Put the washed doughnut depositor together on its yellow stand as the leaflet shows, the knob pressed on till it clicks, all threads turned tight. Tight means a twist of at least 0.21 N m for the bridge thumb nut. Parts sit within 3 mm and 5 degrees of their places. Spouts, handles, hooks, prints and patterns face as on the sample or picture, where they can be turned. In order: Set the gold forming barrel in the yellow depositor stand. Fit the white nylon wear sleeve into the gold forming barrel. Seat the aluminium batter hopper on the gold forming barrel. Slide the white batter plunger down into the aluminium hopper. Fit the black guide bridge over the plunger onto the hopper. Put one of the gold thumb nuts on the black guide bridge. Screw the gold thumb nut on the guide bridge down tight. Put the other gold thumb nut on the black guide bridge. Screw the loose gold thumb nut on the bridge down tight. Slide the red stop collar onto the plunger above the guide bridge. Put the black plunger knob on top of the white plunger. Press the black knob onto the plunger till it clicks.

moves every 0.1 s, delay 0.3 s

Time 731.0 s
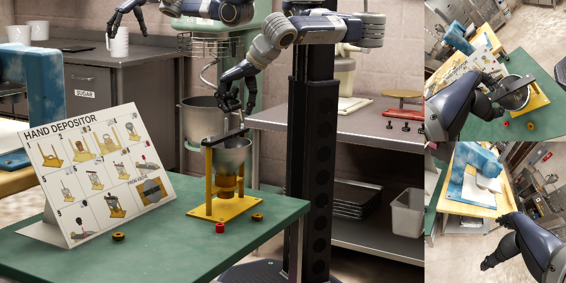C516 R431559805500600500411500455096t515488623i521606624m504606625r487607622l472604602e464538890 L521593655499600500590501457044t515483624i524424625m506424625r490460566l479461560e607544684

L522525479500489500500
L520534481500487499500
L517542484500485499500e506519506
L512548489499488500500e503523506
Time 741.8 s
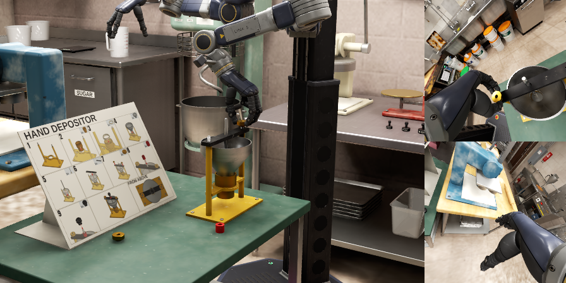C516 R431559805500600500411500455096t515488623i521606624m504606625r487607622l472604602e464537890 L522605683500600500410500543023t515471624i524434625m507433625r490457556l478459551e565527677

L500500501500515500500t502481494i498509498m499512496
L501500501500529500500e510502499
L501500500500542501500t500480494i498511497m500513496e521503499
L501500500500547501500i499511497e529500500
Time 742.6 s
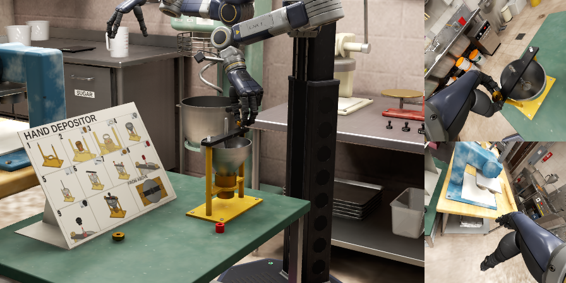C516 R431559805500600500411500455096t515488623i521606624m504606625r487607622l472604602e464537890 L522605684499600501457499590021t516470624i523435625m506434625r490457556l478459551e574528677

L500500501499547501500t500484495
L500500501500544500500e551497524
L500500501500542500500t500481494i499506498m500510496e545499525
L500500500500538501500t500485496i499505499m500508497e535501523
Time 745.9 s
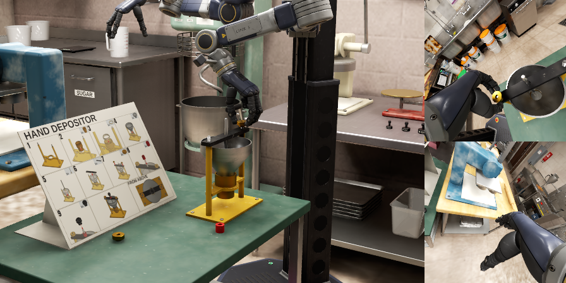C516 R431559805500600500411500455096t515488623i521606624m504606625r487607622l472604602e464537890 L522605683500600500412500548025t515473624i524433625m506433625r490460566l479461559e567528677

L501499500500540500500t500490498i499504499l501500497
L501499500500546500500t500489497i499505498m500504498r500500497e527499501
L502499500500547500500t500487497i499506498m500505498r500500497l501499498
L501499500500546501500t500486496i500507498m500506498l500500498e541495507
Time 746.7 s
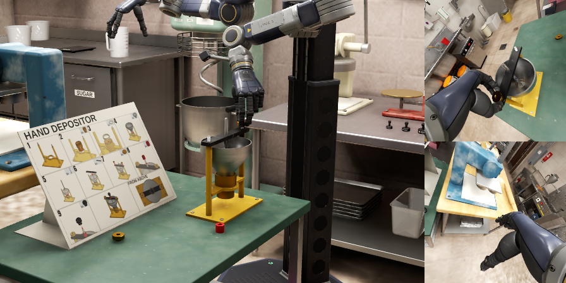C516 R431559805500600500411500455096t515488623i521606624m504606625r487607622l472604602e464537890 L522605684500600501494499600022t515472624i524435625m506434625r490460561l479460555e589525680

L501499500500542501500e544496527
L500499500500537501500r499499498l500499499e535499523
L500499500500532500500m500508497l500499499e522499516
L500499500500530500500e516500512
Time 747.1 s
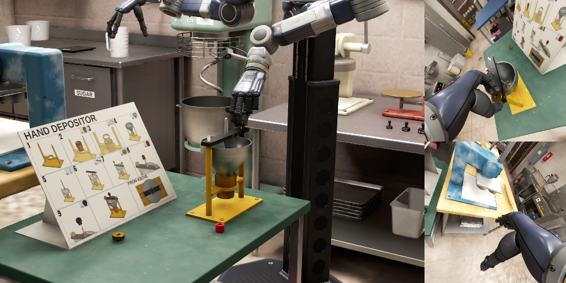C516 R431559805500600500411500455096t515488623i521606624m504606625r487607622l472604602e464537890 L522605684501600501552499586022t515471624i523435625m506434624r491460558l479459552e607524687

L500499500500523501500r500498499e509503507
L500498500500512501500
hold
hold
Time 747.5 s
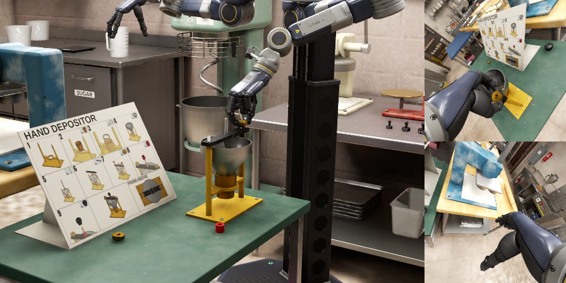C516 R431559805500600500411500455096t515488623i521606624m504606625r487607622l472604602e464537890 L523606684501600501589499546022t515471624i523435625m506435624r490459556l478458551e619524695

hold
L499498500500499500500t500489497i500505499m500504499
L499499500500497500500t500499500i500501500m500501500
L500499501499493500500t500501500i500499500m500499500
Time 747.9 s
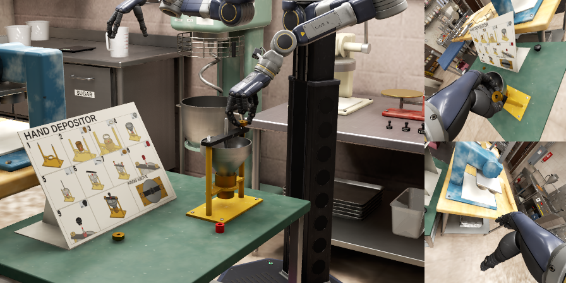C516 R431559805500600500411500455096t515488623i521606624m504606625r487607622l472604602e464537890 L523605684500600501592499540022t515471624i523435625m506435624r490457556l478458551e619524695

L500499501500487500500t500502500i500497500m500497500e502517497
L500500501500474500500i500497500m500497500e498532491
L501500501500462500500
L501499500499454500500t500502500r500501502l500501501
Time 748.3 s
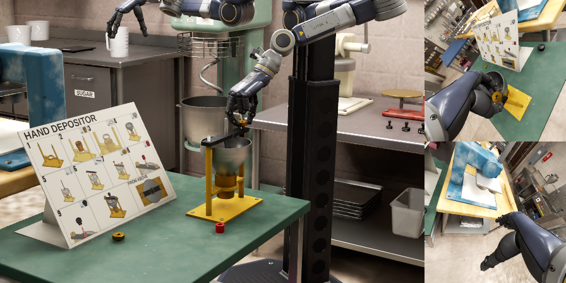C516 R431559805500600500411500455096t515488623i521606624m504606625r487607622l472604602e464537890 L522605683500600500588499547026t515474624i523434625m507434625r490457556l478458551e619525695

L501499500499450500500i500499500m500499500r500503503l500501503e450527467
L500499501500449500500i500498500m500498500r500502506l500501503e439522468
L500500501500448499500r500501504l501502506e433516472
Re500500500 L501501501500448498500e433495478
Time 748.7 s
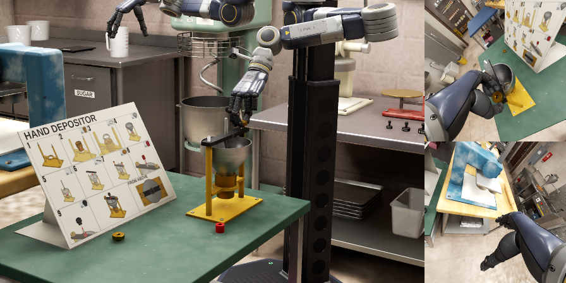C516 R431559805500600500411500455096t515488623i521606624m504606625r487607622l472604602e464537890 L522605683499600501548499588030t515476624i523431625m507431625r490458557l478459552e614539689

L501500501500449498500r500500502l500500503e436474486
L501498501499449499500r500500502l500500502e442462494
L502498502499449499500t500499500r500500504e453459500
L501498501500456499500t500497500r500500503e464469504
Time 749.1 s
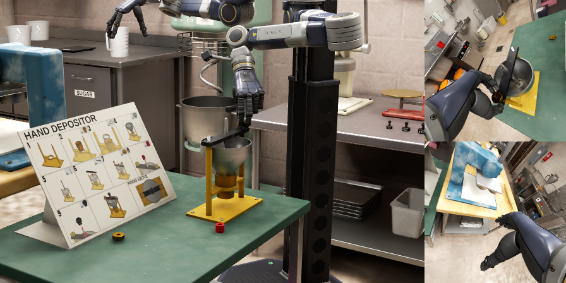C516 R431559805500600500411500455096t515488623i521606624m504606625r487607622l472604602e464537890 L522606683499600501474499596032t515477624i523429625m507429625r490460562l479461558e588544677

L500498501500466500500t500500501i500499500m500499500e478487503
L501499500500481500500t500496500i500503500m500504500
L502500500t500496500m500504501
L502500500501504500500t500495500
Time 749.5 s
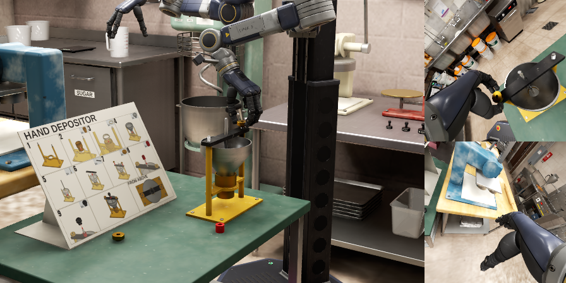C516 R431559805500600500411500455096t515488623i521606624m504606625r487607622l472604602e464537890 L522605684499600499415500553031t515475624i523429625m507429625r490460566l478461559e567528677

L501500501500511500500t500501500i500503500m500504500
L501499501500523500500t500501500i500503501m500504500e507499500
L501499500500537500500i500504501m500501500e516500500
L501500500500545500500t500492498i500502499m500503498e526501500
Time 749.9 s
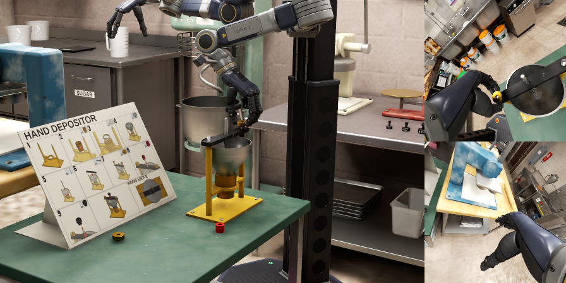C516 R431559805500600500411500455096t515488623i521606624m504606625r487607622l472604602e465537890 L522605683499600500415499552026t515473625i523432625m507433625r490460566l478461559e567528677

L500500500500547501500t501483495i499505497m500506497r500500497l501500498
L500499501500547501500t501480494i499507497m499509497e539494506
L500499500499547500500t501484496i499506499m499507498r500500497l501499497
L500499500500547500500t501485496i499506499m500508497r500500497e554497514
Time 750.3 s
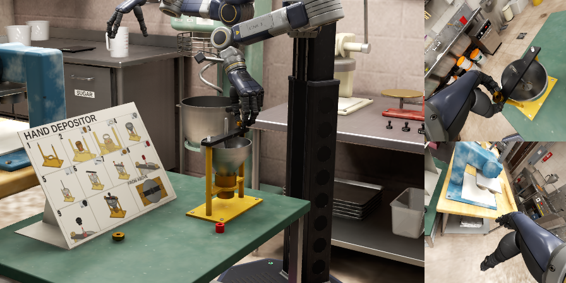C516 R431559805500600500411500455096t515488623i521606624m504606625r487607622l472604602e464537890 L522606683500600501463499593023t515472624i524434625m506435625r490460565l479461559e578527677

L500499500500546500500r500500497l500500498
L500499500500545501500r500500497l500500498
L500499501500543501500r500500497l500500498e548497527
L500499501500539501500t501481494i499507498m500509497l500499498e538502524
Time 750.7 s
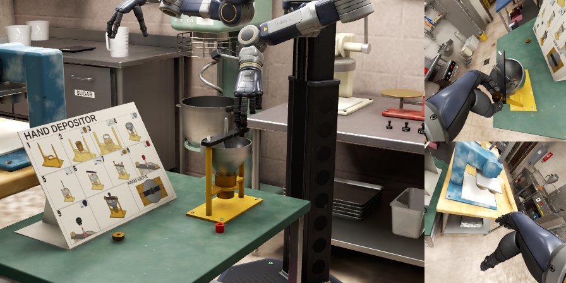C516 R431559805500600500411500455096t515488623i521606624m504606625r487607622l472604602e464537890 L522605683500600501524499597022t515471624i523434625m506435625r490460562l479460556e594525681

L500499501500534501500t500483495i499506498m500508497r500499497l500499498e526498519
L500499501500530500500t500485495m500507497l500499498e517498513
L500499501500526500500i499505498l500499498e511502508
L500499501500516501500t499485496r499499499
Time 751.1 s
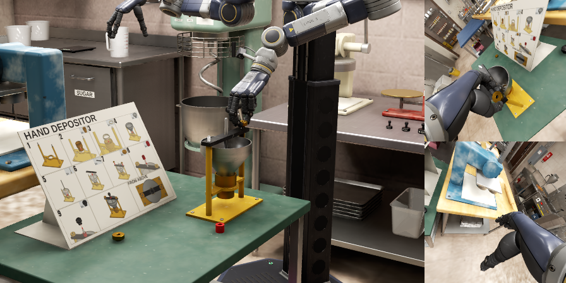C516 R431559805500600500411500455096t515488623i521606624m504606625r487607622l472604602e464537890 L522606683501600501579499561022t516471624i523434625m506435625r490460558l479459553e616524693

hold
Lt499483496r500498499
Lt500485496
Lt500489497i500504499m500505498r500499500
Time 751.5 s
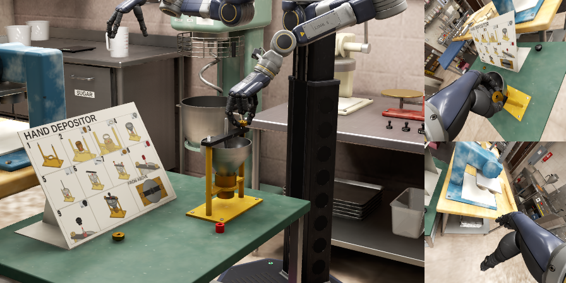C516 R431559805500600500411500455096t515488623i521606624m504606625r487607622l472604602e464537890 L522606683500600501591499540022t515472624i523434625m506435625r490459556l478458551e619524695

L500499501500499500500t500497499i500501500m500502500r500501500
L500499501500497500500t500501500i500499500m500499500
L500499501499493500500t500502500i500498500m500498500
L501500502500486500500t500503500i500496500m500496500e500519496
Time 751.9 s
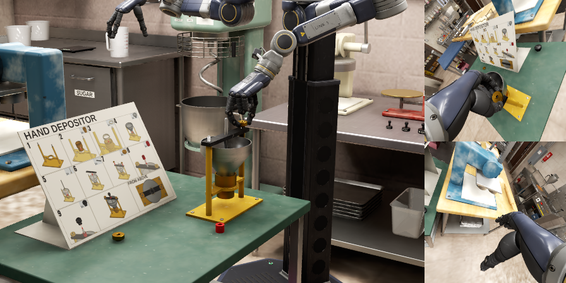C516 R431559805500600500411500455096t515488623i521606624m504606625r487607622l472604602e464537890 L522606683500600501591499541023t515472624i524434625m506435625r490457556l478458551e619524695

L501500502500473500500
L501500500500461500500i499500500
L500499499499454500500t500502500i500501500m500499500r500501504l500501501
L500499500499450500500i500500501m500499500r500501503l501502505e450528466
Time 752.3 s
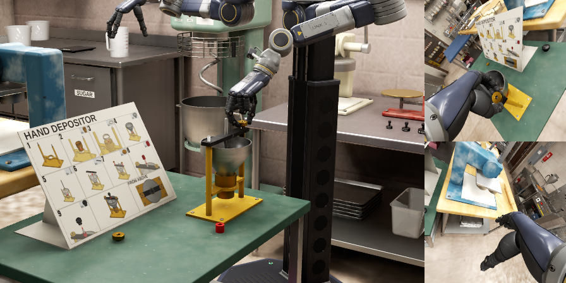C516 R431559805500600500411500455096t515488623i521606624m504606625r487607622l472604602e464537890 L522606684500600501579499561030t515475624i524430625m506431625r490458556l478458551e619531693

L500499501500449500500t500501500r500501507l500501504
L501500501500449499500i500499500l500501503e434514474
Re500499500 L502500502500449498500i500499500r500501503l500500502e433490479
L502500501500449498500r500500502e438469486
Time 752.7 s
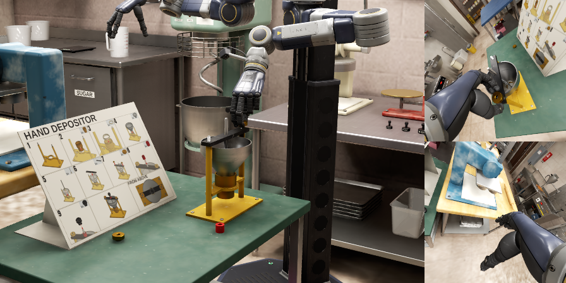C516 R431559805500600500411500455096t515488623i521606624m504606625r487607622l472604602e464537890 L522605683498600501519499598032t515477624i524430626m506430625r490460560l478460555e601545682

L501499501500449499500r500500502l500500502e443462495
L501498501500449499500t500498500i500502500m500502500r500500502l501501503e453462501
L501498501500457499500t500495499i500503499e465470504
L501499501500467500500t500498500i500502500
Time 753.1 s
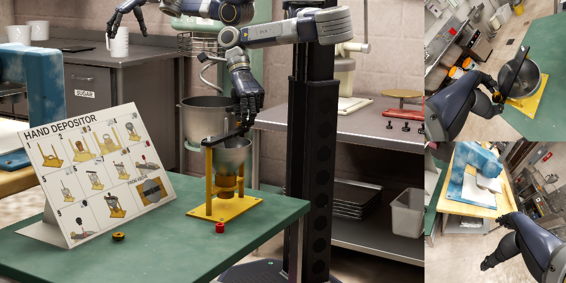C516 R431559805500600500411500455096t515488623i521606624m504606625r487607622l472604602e464537890 L522606683499600500455499589033t515477624i524429626m506430625r490460564l478460557e581540676

L501499501500482500500t500496500i500505500m500505500
L501500500501495500500
L501500500501505500500t500496500i500504500m500504500e499496501
L501500501500512500500t501493498i500503499m500502499
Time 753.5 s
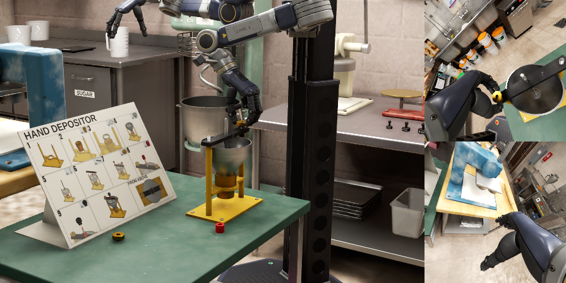C516 R431559805500600500411500455096t515488623i521606624m504606625r487607622l472604602e465537890 L522605684500600499413500549026t515474624i524433625m506432625r490460566l479461559e567529677

L501500501500525500500t501484495i499506498m500505497r500500498l500499498e508499500
L501500500500538500500t501478493i498510497m500509496r500500497l501500497e518502499
L501499500500545500500i498510497l501500497e526502500
L501499500500546501500t501479493i499511496m500511496r500500497l501500498
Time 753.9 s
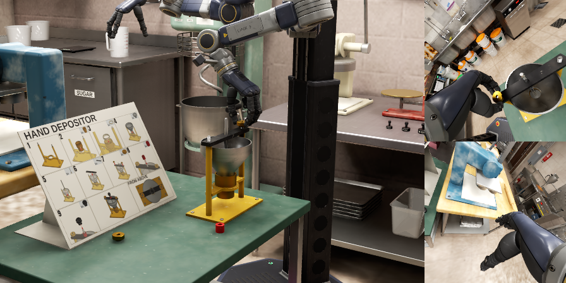C516 R431559805500600500411500455096t515488623i521606624m504606625r487607622l472604602e465537890 L522605684500600500420500559023t516472624i524434626m506434625r490460566l479461559e567528677

L501499500500546501500i499511497r500500497l500500498
L501499500500547500500l500500498
L501499500500547500500r500500497l500500498e555499515
L501499500499547501500
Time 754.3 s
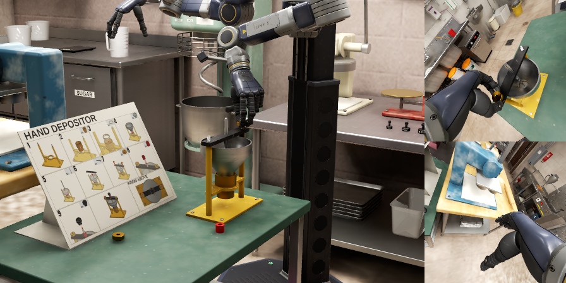C516 R431559805500600500411500455096t515488623i521606624m504606625r487607622l472604602e465537890 L522606684499600501473499596021t516471624i524435625m506435625r491460562l480461556e578528677

L500499500499545501500r499499497l500499498
L500499500500542500500e545497525
L500499500500538500500e536501523
L500499501500533501500r500499499l500499499e525498519
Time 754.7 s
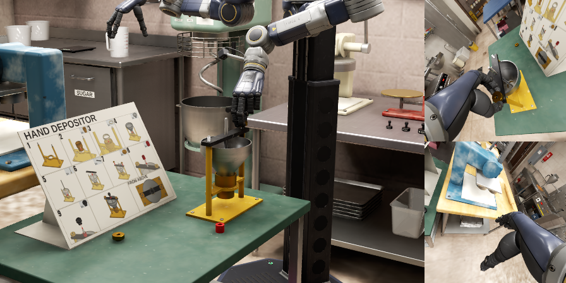C516 R431559805500600500411500455096t515488623i521606624m504606625r487607622l472604602e464537890 L522606684500600501542500591021t516471624i524436625m506435625r491460559l479461553e601525684

L500499501501530501500e517498514
L500499500500526501500e512502509
L500499500499515501500r500498499l500499499
hold
